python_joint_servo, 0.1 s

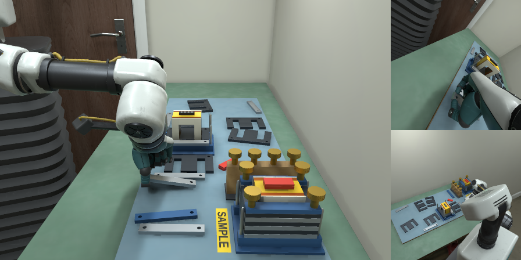R joints 14 55 63 89 -91 -97, 353 -533 28, 0 0 -100, 28 96 0, 6, tips 18 31 107, 19 60 108, 6 45 63, -10 42 56, -22 41 51. Torso joints 385. Base. Camera 275 -1097 398, 28 87 -41, 95 -32 -1
arm.servo_j([0.250, 0.956, 1.093, 1.557, -1.589, -1.688])
arm.gripper.move(0.006)
arm.move_thumb(0.018, 0.031, 0.107)
arm.move_index(0.019, 0.060, 0.108)
arm.move_middle(0.006, 0.045, 0.063)
arm.move_ring(-0.010, 0.042, 0.056)
arm.move_little(-0.022, 0.041, 0.051)
torso.move(0.385)
base.move(0.000, 0.000, 0.000)

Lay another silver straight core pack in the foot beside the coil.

arm.servo_j([0.202, 1.061, 1.222, 1.676, -1.609, -1.571])
arm.gripper.move(0.000)
arm.move_thumb(0.019, 0.051, 0.096)
arm.move_index(0.022, 0.041, 0.096)
arm.move_middle(0.006, 0.044, 0.063)
arm.move_ring(-0.010, 0.042, 0.057)
arm.move_little(-0.021, 0.041, 0.051)
